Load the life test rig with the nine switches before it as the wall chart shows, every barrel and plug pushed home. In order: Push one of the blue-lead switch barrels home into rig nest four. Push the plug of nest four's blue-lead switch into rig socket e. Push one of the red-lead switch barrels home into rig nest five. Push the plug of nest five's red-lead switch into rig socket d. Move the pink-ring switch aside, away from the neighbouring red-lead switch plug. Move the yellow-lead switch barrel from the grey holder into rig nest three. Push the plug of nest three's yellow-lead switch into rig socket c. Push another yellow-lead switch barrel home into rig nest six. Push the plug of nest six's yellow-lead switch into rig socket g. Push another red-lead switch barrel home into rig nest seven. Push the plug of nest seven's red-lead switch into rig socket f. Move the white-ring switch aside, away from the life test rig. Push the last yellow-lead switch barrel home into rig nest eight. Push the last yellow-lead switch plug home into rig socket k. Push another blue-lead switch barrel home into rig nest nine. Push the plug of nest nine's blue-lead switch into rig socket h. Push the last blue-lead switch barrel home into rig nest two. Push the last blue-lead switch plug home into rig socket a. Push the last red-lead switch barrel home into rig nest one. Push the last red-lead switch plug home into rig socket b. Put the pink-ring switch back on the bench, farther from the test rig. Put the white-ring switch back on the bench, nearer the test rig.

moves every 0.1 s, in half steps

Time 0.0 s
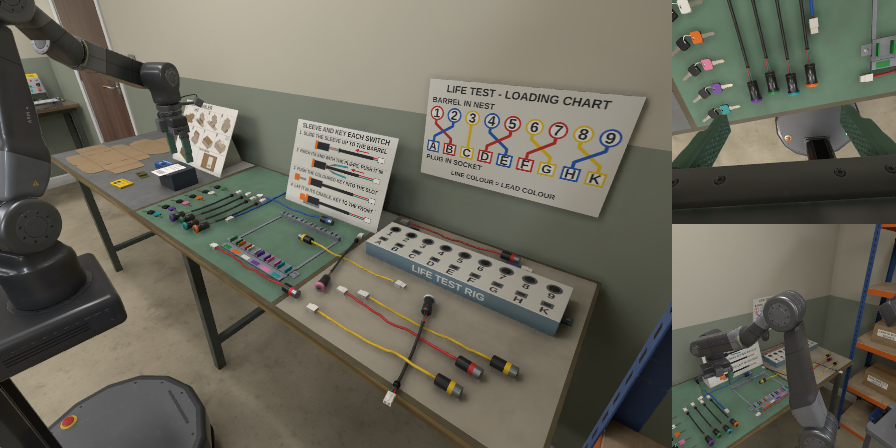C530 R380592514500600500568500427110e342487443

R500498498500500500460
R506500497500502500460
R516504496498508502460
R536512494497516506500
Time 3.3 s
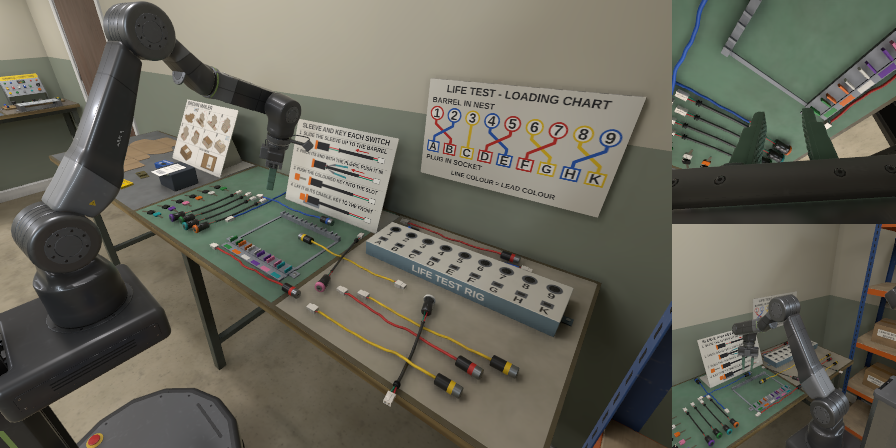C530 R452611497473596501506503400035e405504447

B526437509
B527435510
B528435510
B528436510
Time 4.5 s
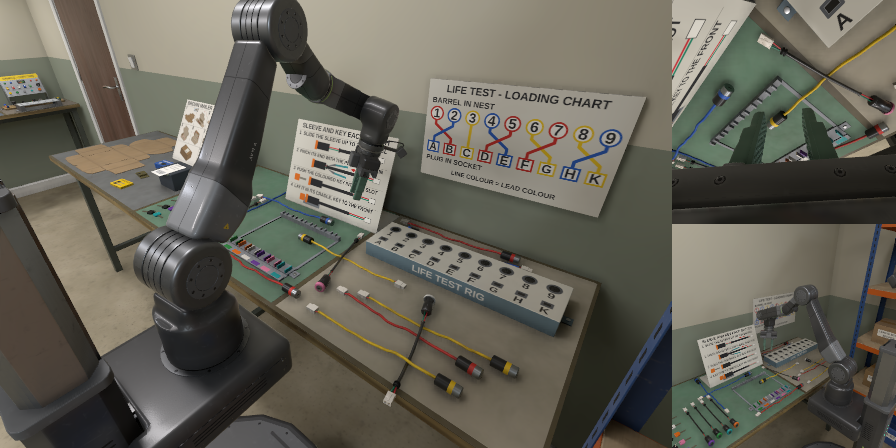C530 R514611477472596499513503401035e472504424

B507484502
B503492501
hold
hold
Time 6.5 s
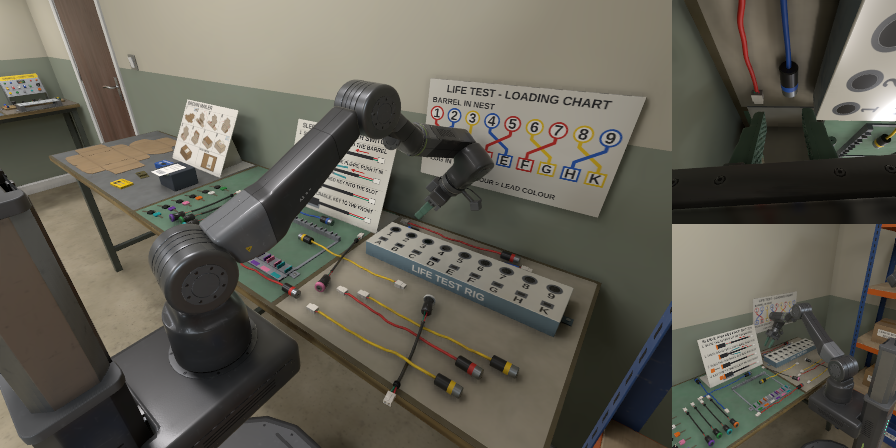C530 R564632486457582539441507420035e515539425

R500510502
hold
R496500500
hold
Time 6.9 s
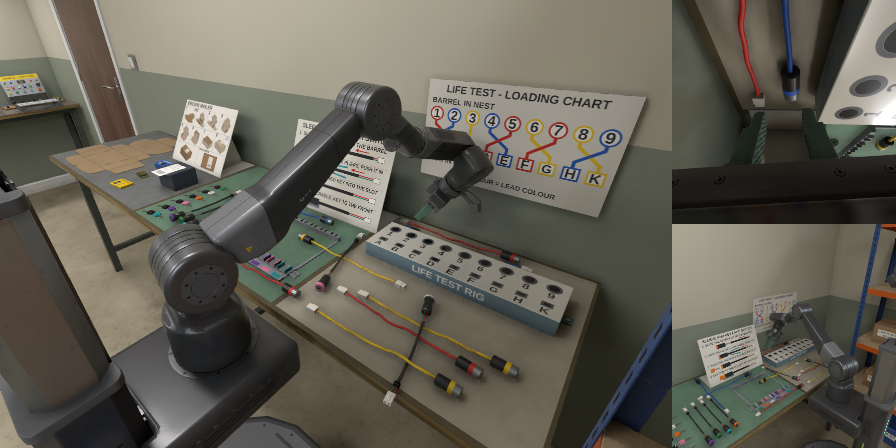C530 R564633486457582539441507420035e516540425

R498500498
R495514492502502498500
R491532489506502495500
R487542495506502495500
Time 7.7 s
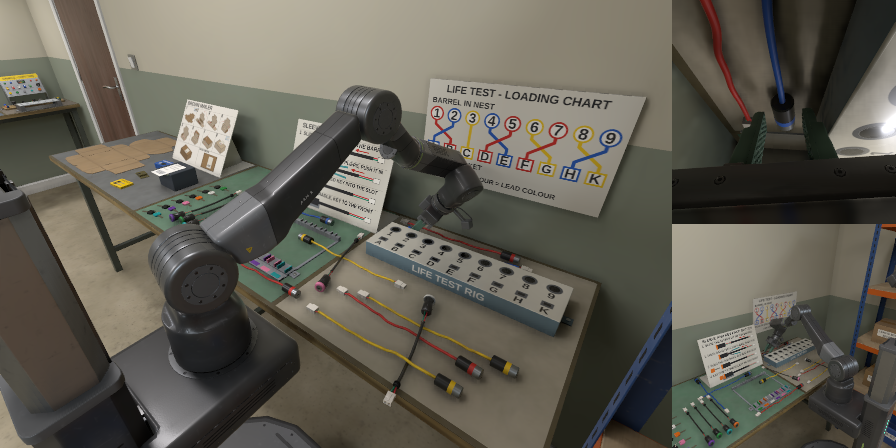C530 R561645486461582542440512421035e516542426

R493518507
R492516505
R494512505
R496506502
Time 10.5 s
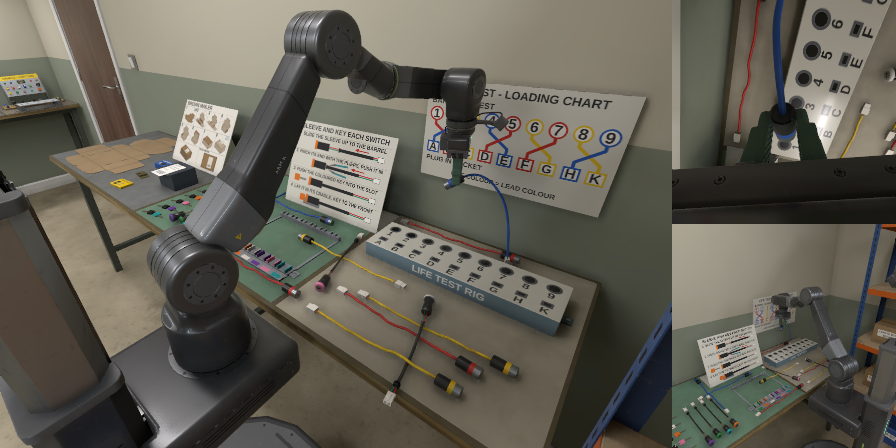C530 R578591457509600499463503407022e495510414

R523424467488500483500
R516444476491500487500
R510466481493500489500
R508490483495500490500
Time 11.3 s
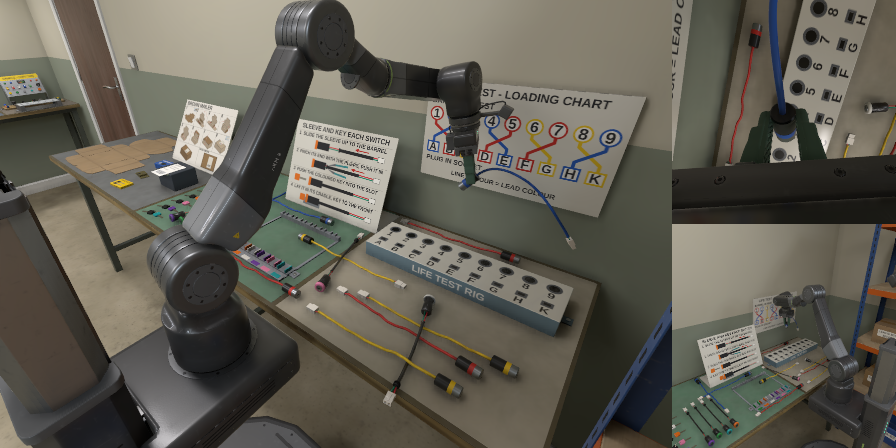C530 R584591449524596490463500407022e492506412

R508578483492500481500
R504570485489500475500
R499562490489500469500
R491554495488500465500
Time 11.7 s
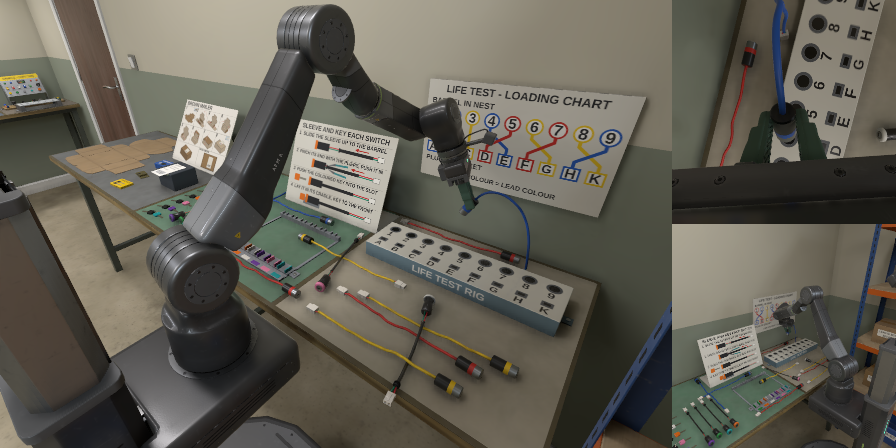C530 R585606446542589483463500407022e492508414

R486550501486500463500
R481546508486500461500
R477544509486498463500
R473544509486498465500
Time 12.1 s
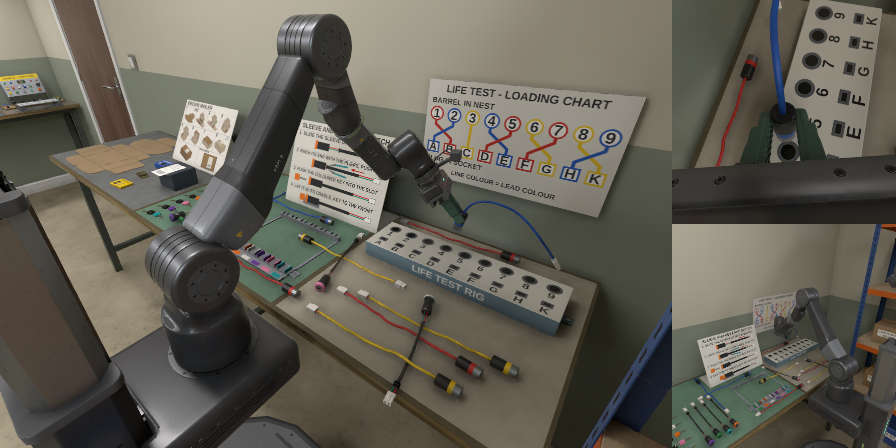C530 R581617447564572474463500407022e492511420

R473544509488500467500
R475544511491500473500
R479542508494500481500
R485532506495500488500
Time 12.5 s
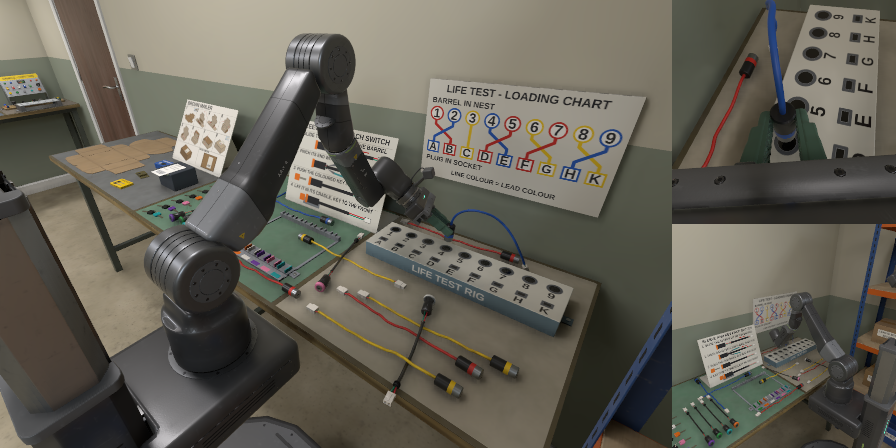C530 R576626450576558470463500407022e494518428

R490522503
R496510498500500498500
hold
hold
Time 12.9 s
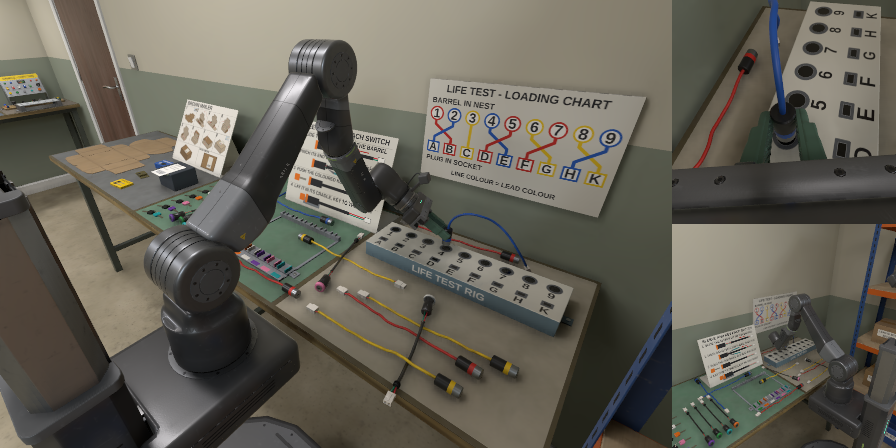C530 R575628450576557470463500407022e495521430

hold
hold
hold
hold
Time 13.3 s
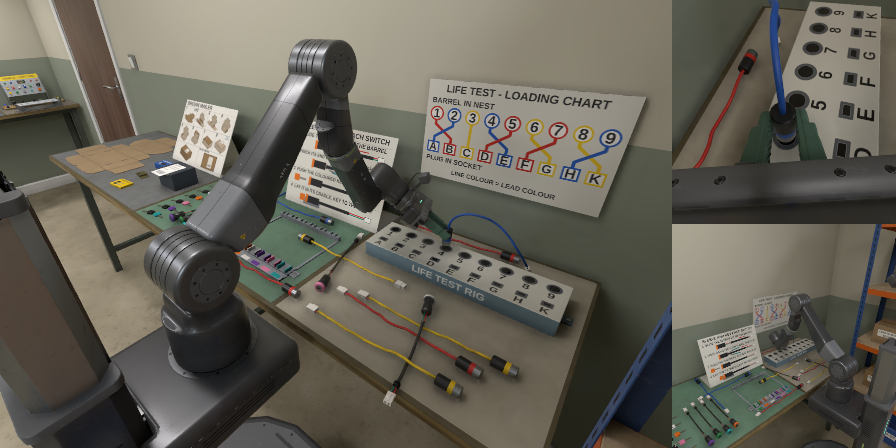C530 R575628450576557470463500407022e495521430

hold
hold
R498502498
R500506498500500498500
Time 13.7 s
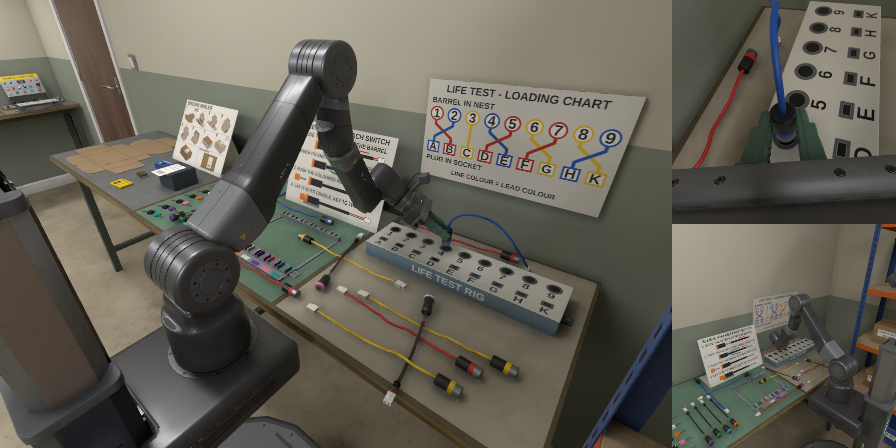C530 R575629450577557470463500407022e495521430

R500510500
R500508500
R500508498
R500508498
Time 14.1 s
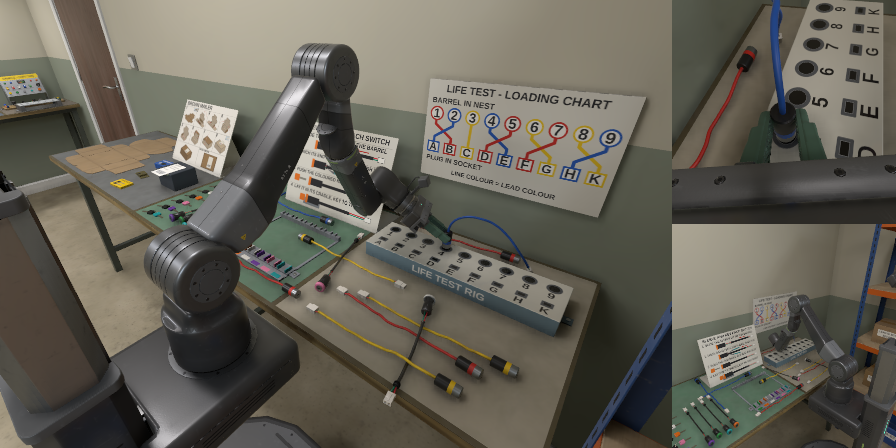C530 R576631450577556469463500407022e496523431

R498508498
R498508500
R498508500
R500508498
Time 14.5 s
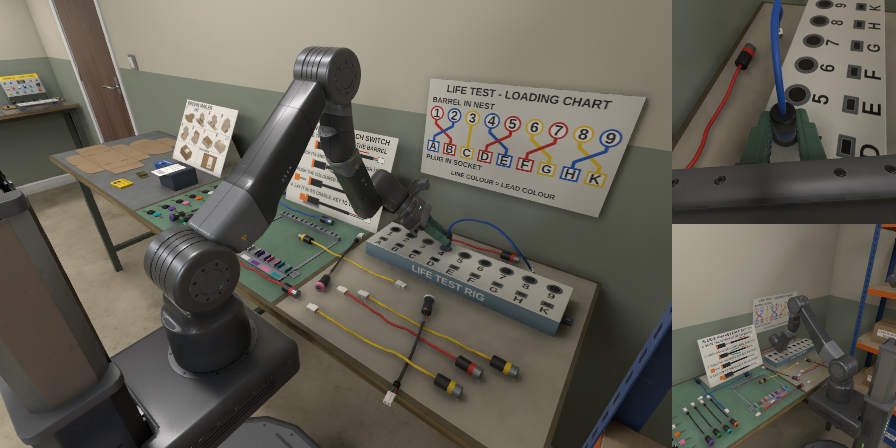C530 R576633450577556469463500407022e497524432

R498512500500498500500
R498512500
R498514500
R498514498
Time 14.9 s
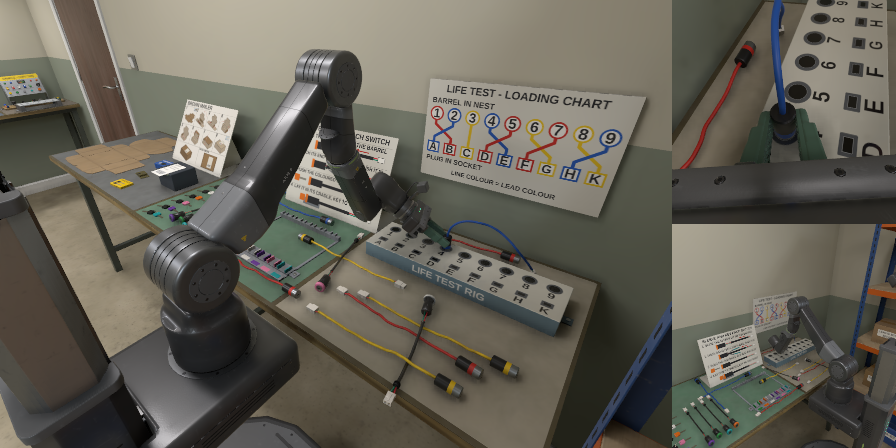C530 R576634450578555469463500407022e497525432

R498516498500500502500
R498518500
hold
hold
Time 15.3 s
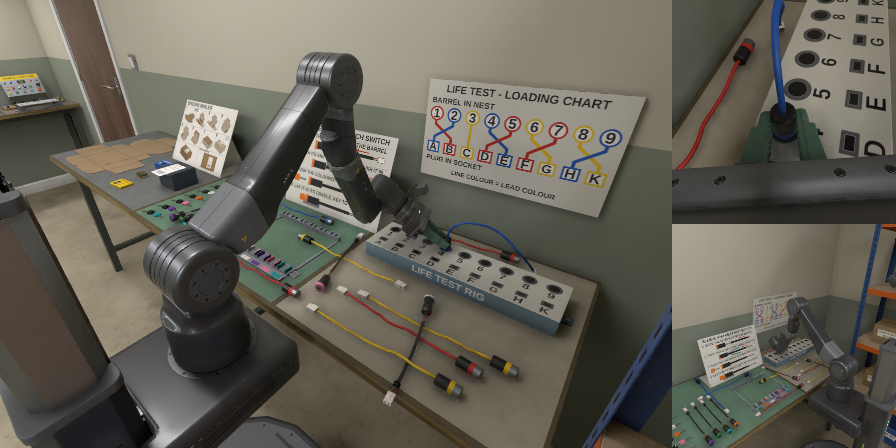C530 R576636450578555469463500407022e498527433

hold
hold
R498504498
R498500498500500502510
R498498498
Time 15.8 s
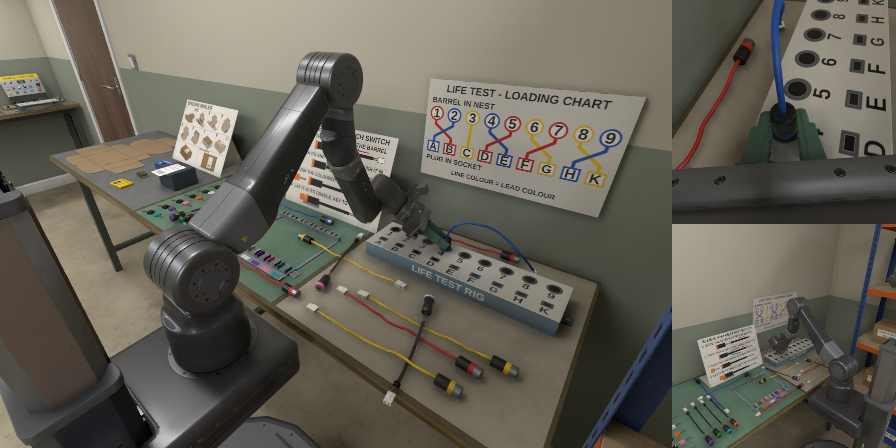C530 R576636450577555469463500407022e498526433

hold
hold
hold
R498498500
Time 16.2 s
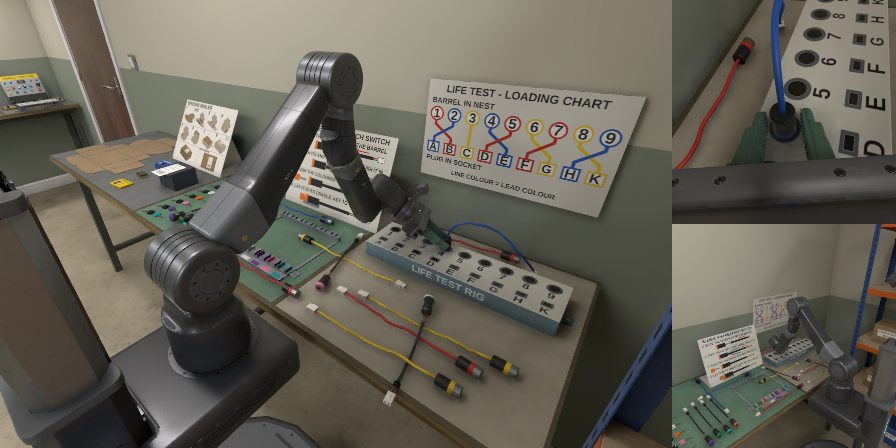C530 R575636450577556469463499407032e498526433

hold
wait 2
R492490501
R484480504
R473460509502498502500
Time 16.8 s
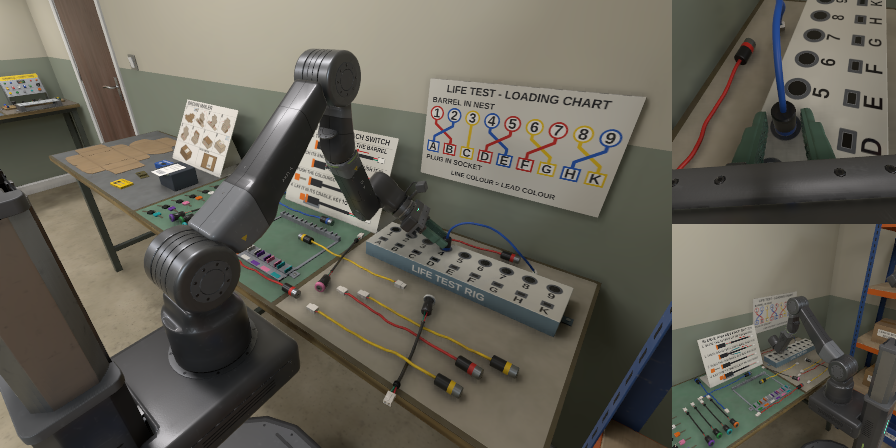C530 R574634450577556469463500407032e496525433

R465444514503494506500
R470436517505486513500
R482442516507480523500
R495456513507472531500
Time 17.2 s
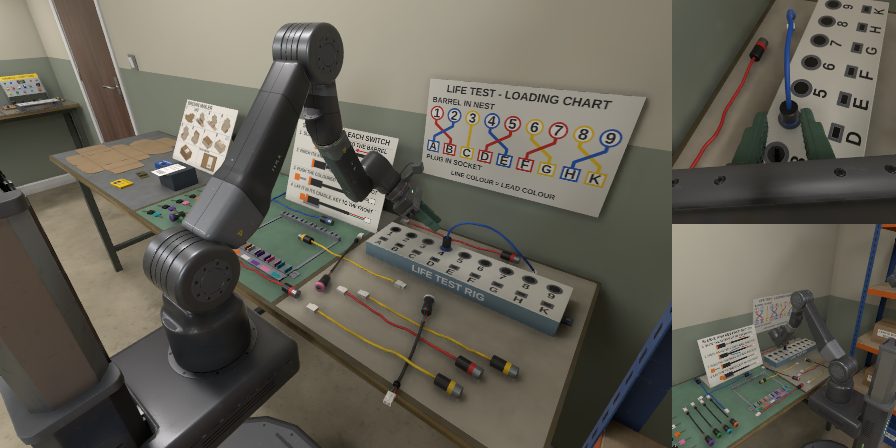C530 R568622454574564478472500404032e488512426

R501472512508468537500
R505482512506466536500
R505486512503468532500
R505492508501470528500
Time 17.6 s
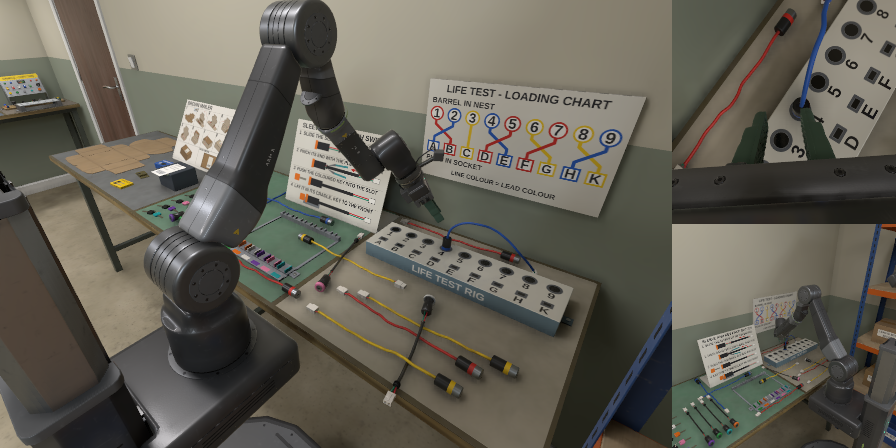C530 R569617456558582497496500400032e485505418

R505494506499472528500
R506494501497470528500
R504494502497466528500
R506496501493460529500
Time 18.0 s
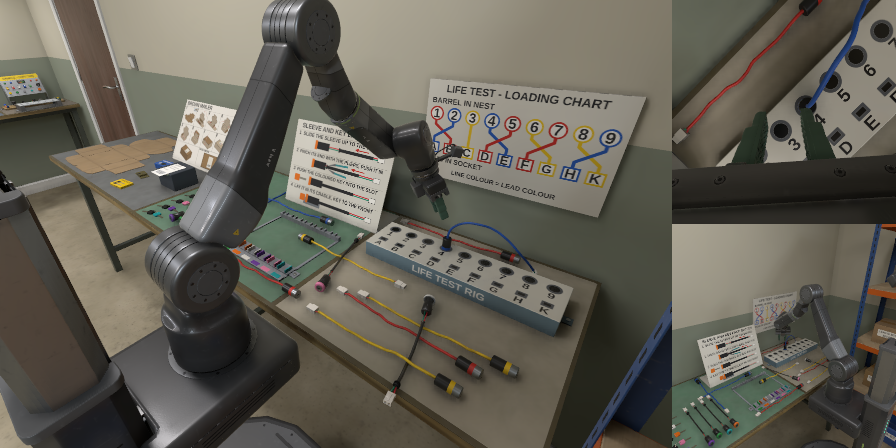C530 R571616457539592507519500402032e487505415

R508496499491454531500
R509494493487442532500
R512490485483430532500
R516486476481422526500
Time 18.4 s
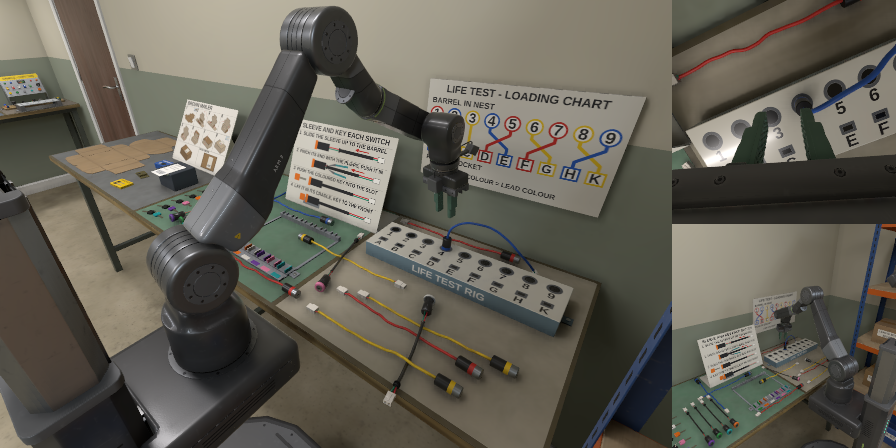C530 R574615456513599509557500418032e495509414

R519486470482416518500
R524488463483414512500
R532490458485412508500
R544494457486412503500
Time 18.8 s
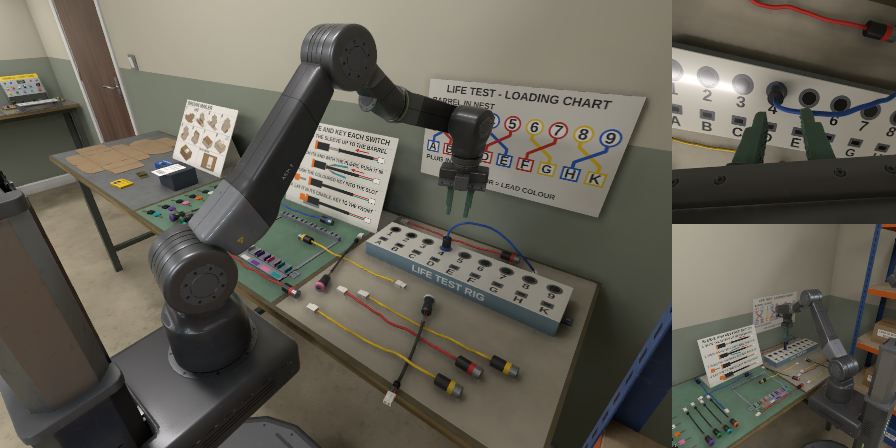C530 R579613449500600500595500468032e503515414

R552498458488412501500
R564502461488410499500
R572508462488410497500
R583514463489412495500
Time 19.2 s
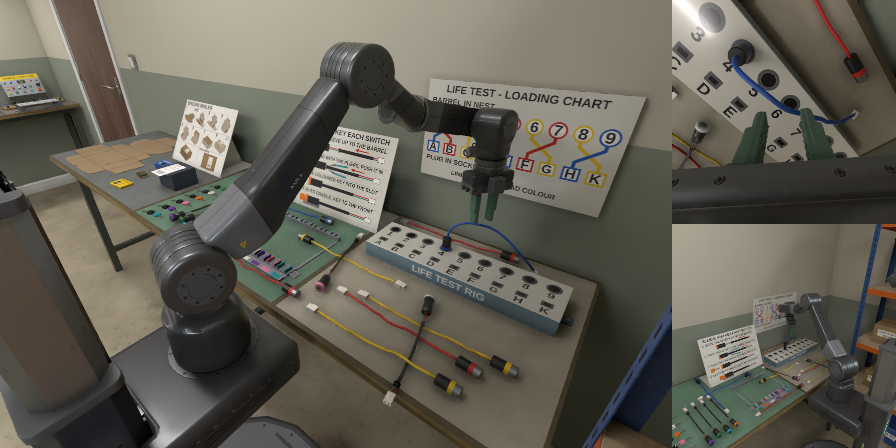C530 R593613440502600492594500533032e511523413

R591520464489412493500
R597530467491414491500
R596542472493418491500
R580550475495436490500
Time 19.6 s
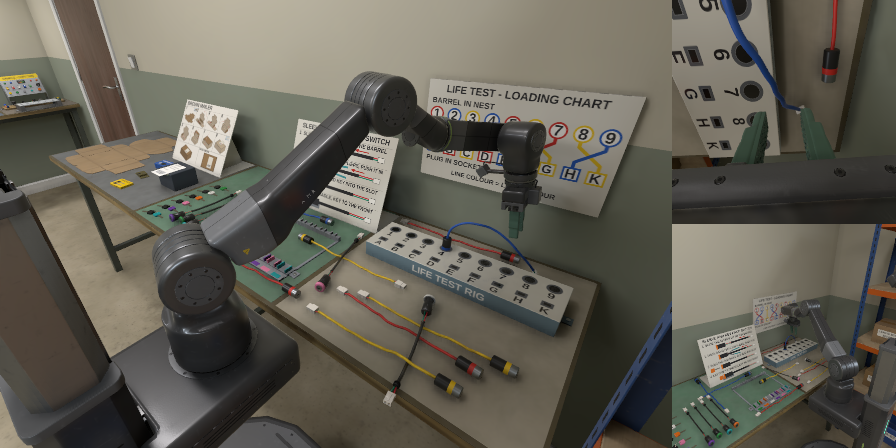C530 R614620434513599490556501583032e521535412

R557550484497456492500
R531540493499476494500
R512528497500490496500
R502512498
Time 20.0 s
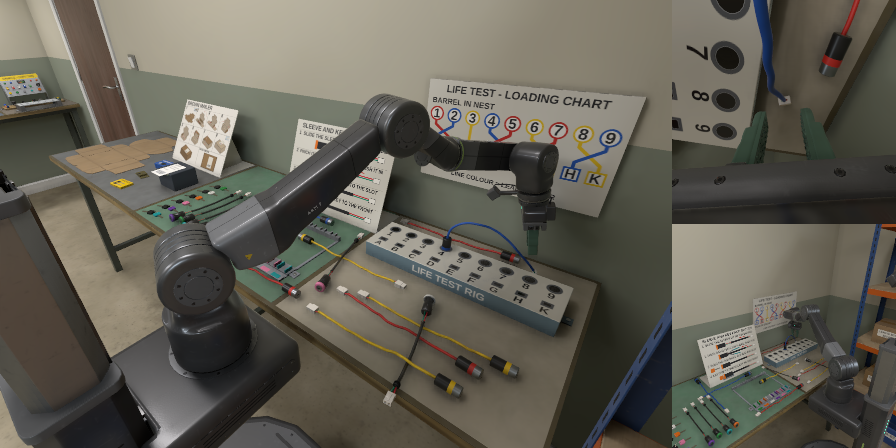C530 R622629431519598492537501593032e526543411

hold
R498498500
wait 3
R496496500
hold
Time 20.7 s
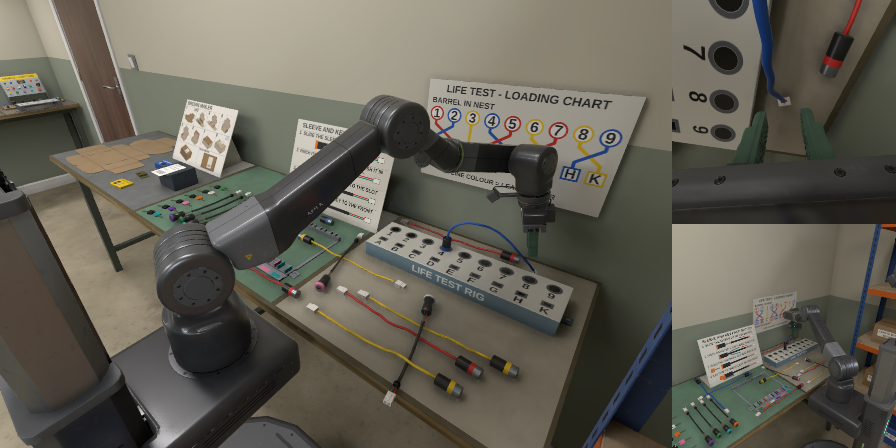C530 R622630431519598492537500593032e527544411

hold
R496498500
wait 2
R515514494498490502500
R533532488497482506500
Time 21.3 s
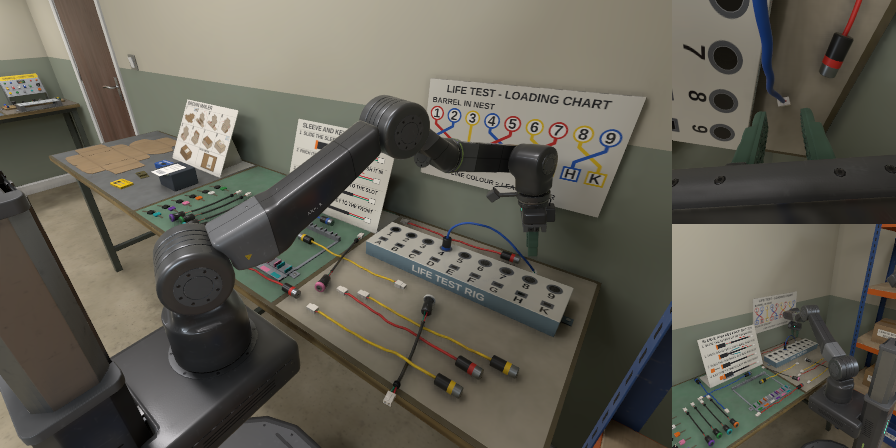C530 R623631431519598492534501594032e528546412

R533548486497484506500
R517548492498490502500
R504540498
R498532498
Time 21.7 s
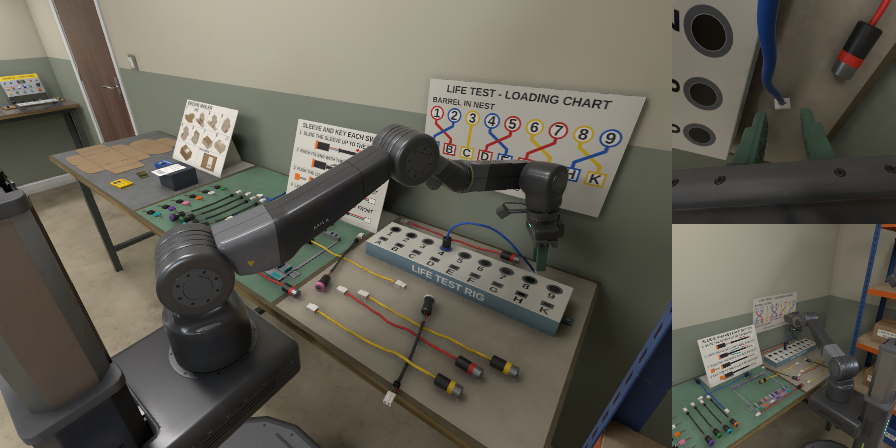C530 R629641429516598492527504596032e533558411

R496526498
R494524499
R496518500
R496512500
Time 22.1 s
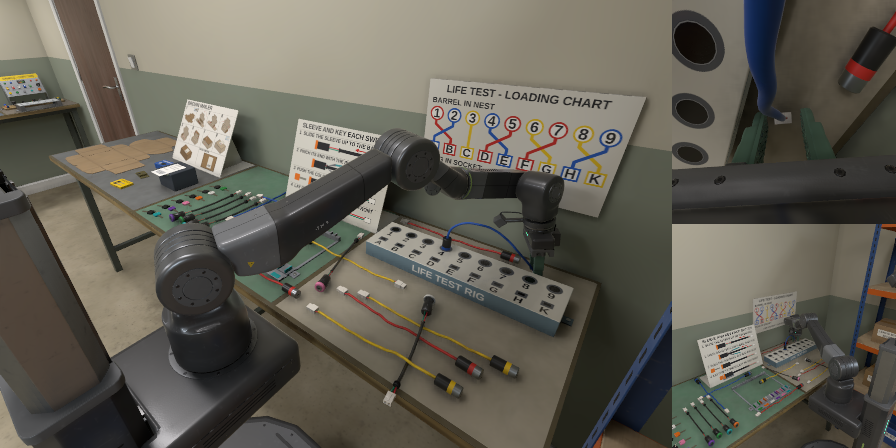C530 R628647429517598492527504596032e533560412

hold
hold
hold
R498498500500500500468
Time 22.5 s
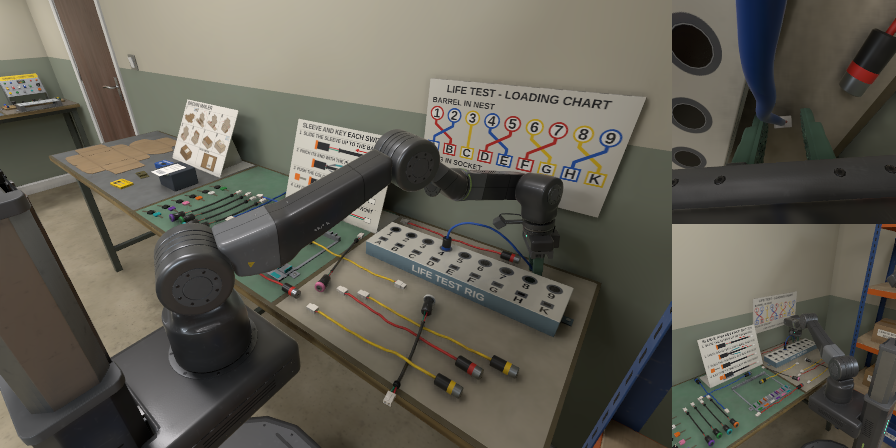C530 R628647429517598492527504596032e533560412

hold
hold
hold
hold
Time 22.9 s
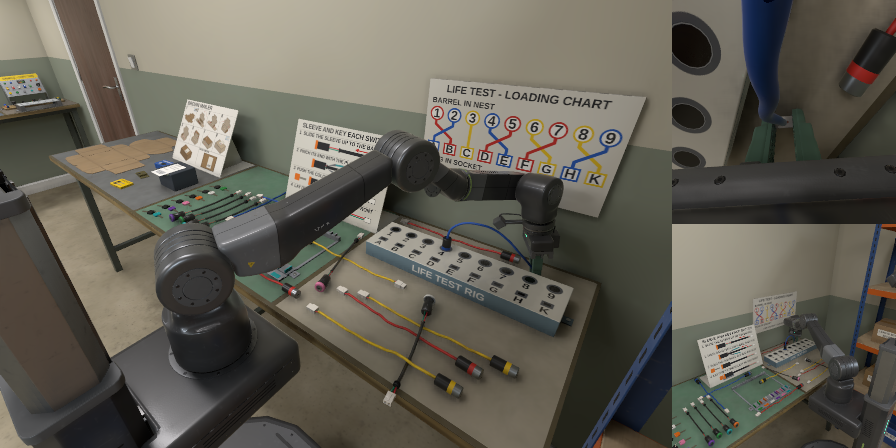C530 R628648429516598492527504596016e533561412

hold
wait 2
R496486498
R496470498
R489446495500508498500
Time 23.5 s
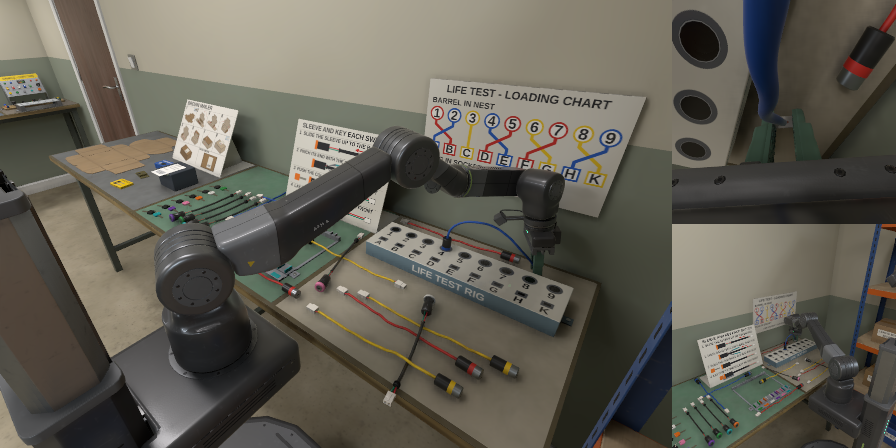C530 R628643429517598492527503596016e533559412

R477430492500518498500
R456426487500534500500
R434436481502552504500
R406454482509568511500
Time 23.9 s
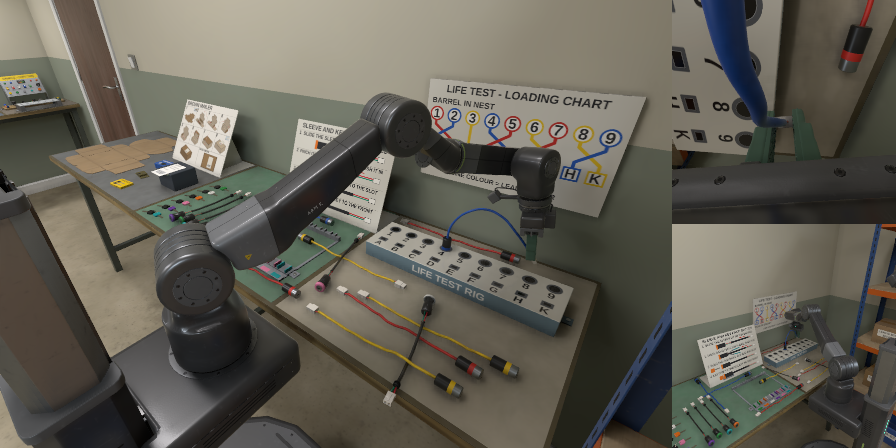C530 R617630426513599489555502583016e527543410

R384470486518580518500
R379482493529584523500
R385488498535584522500
R396490501538582518500
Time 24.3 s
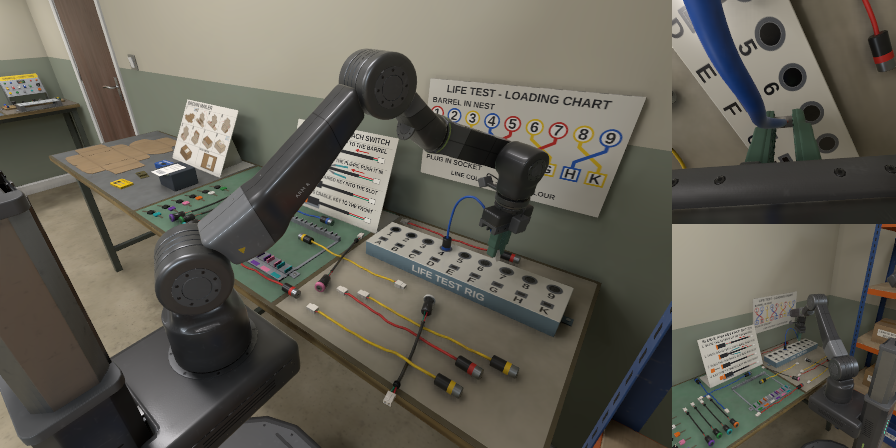C530 R593626424497600508593500536016e517524403

R408488504539584512500
R424484508539586504500
R439484509536586498500
R451490511530582495500
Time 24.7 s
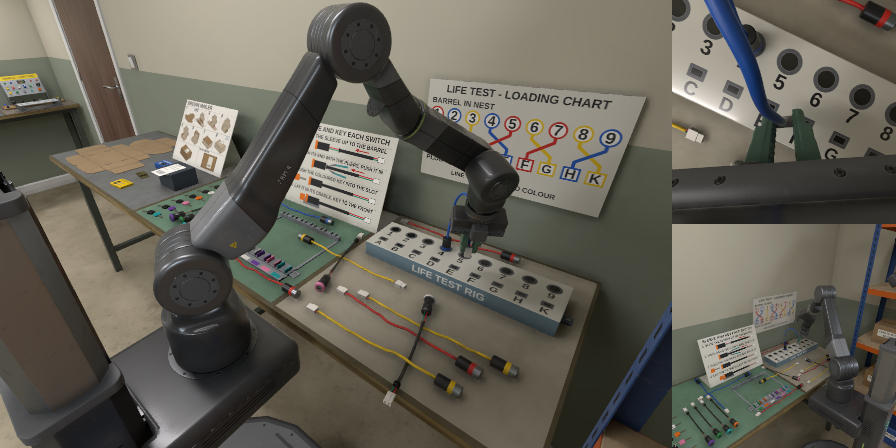C530 R578624426509593534597500474016e505508394

R463500512523578491500
R477516514517564490500
R490530515511546493500
R499534512506524495500
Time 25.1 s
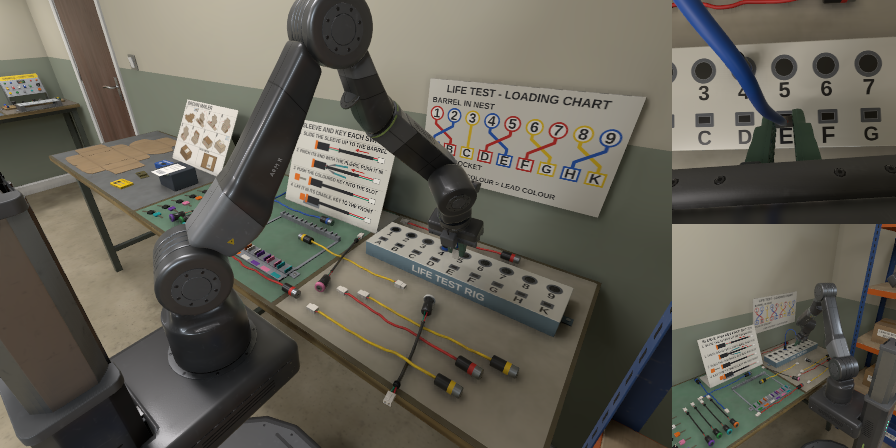C530 R574628429530588537577501436016e498504395

R503528508502510498500
R500514502
hold
hold
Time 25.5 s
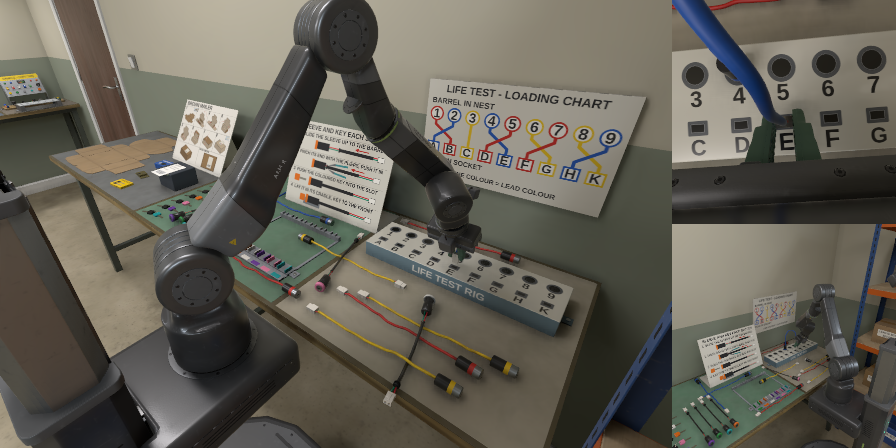C530 R575631429531588536576500435016e500505397

hold
R498500500
R498504500
R498506500
R496508500
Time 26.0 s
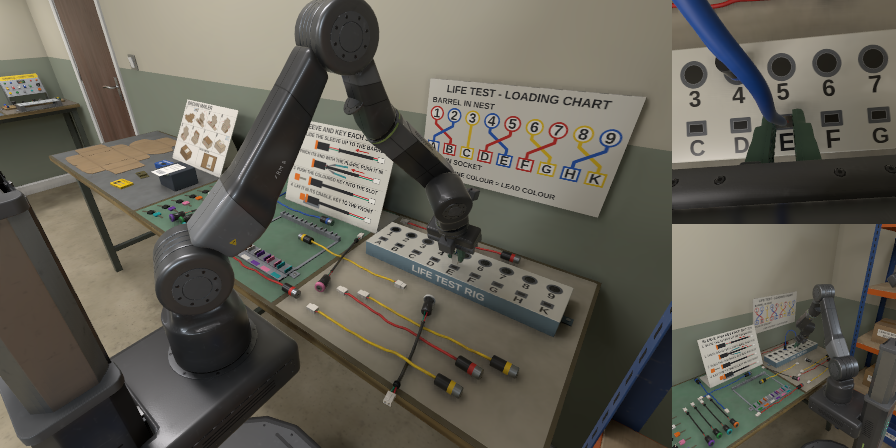C530 R575632429531588536576500435016e501506397

R496508500502500498500
R498508500
R498508500
R498508500
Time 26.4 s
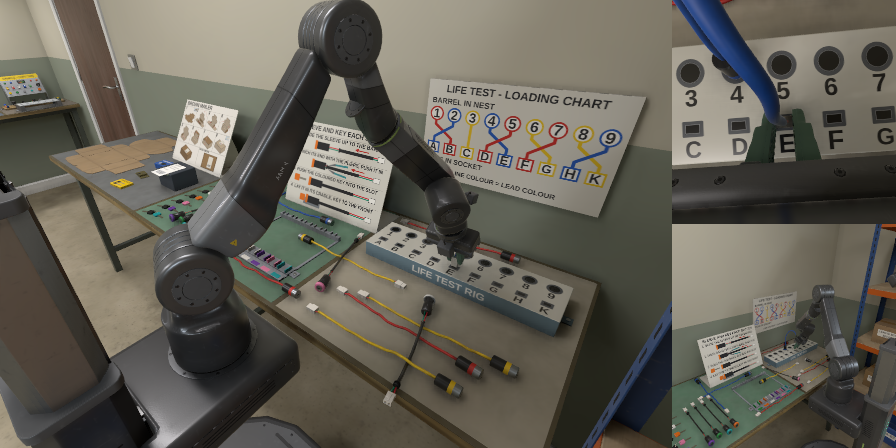C530 R575634430532587537576500435016e502507398

R498508500
R498508498
R498510500
R498512500
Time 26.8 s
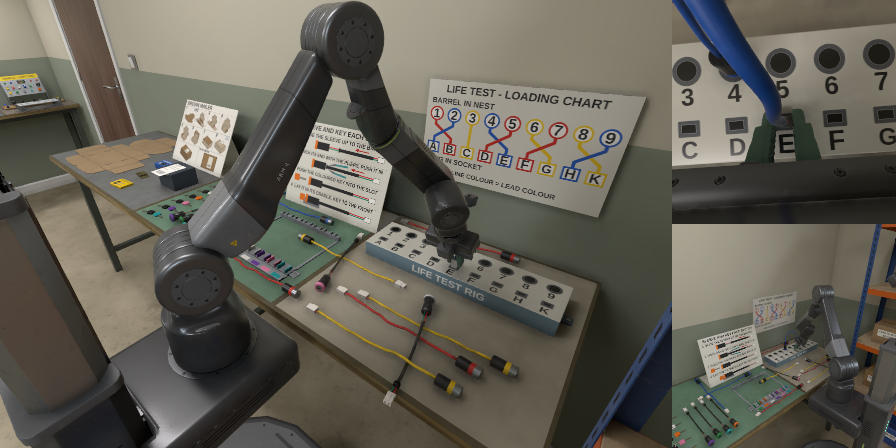C530 R575636429532587537576500435016e503508398

R498516500
R498516500
R498518500
hold
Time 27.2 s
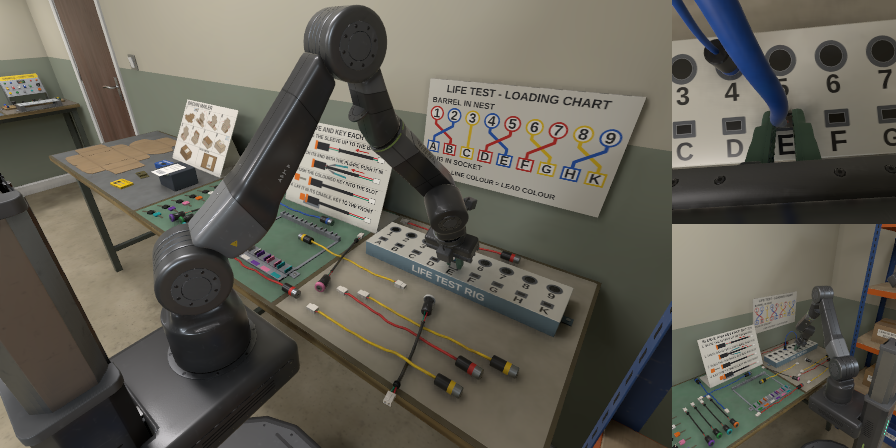C530 R575638429532587537576500435016e504509398

hold
R496504500
R496498500498500502511
hold
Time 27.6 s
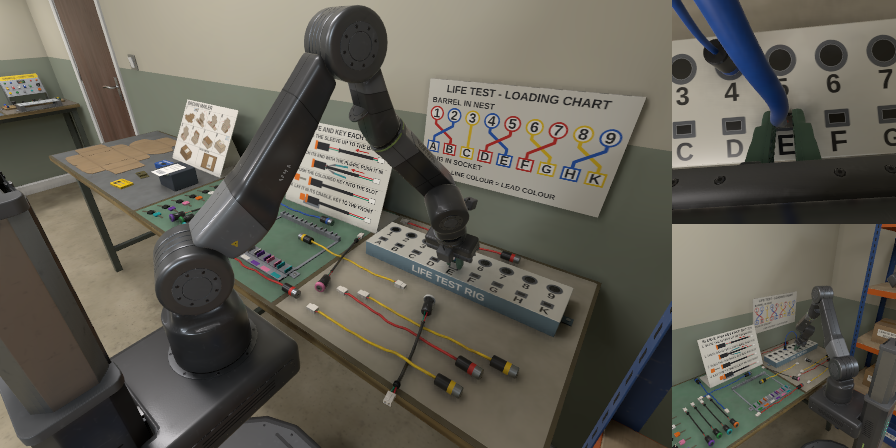C530 R575638429531588537576500435016e504509398

R496498500500500500500
hold
hold
hold
R495486494
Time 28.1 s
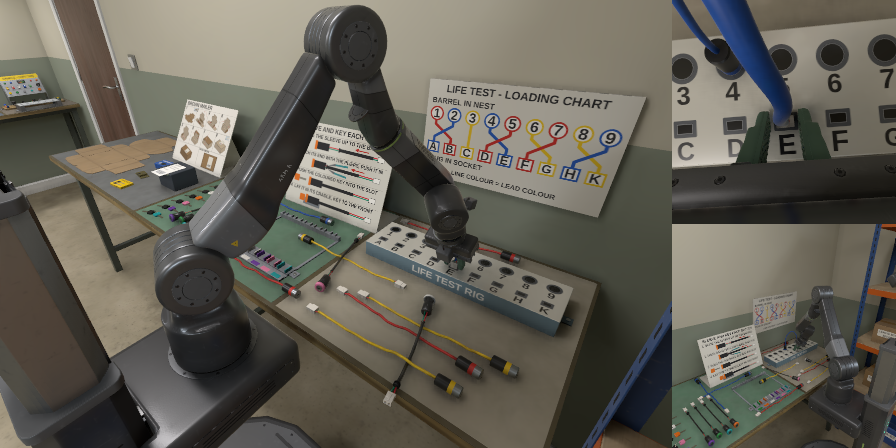C530 R575638429531588537576500435027e504509399

R489472489
R475454475
R464438462
R459428458498496500500
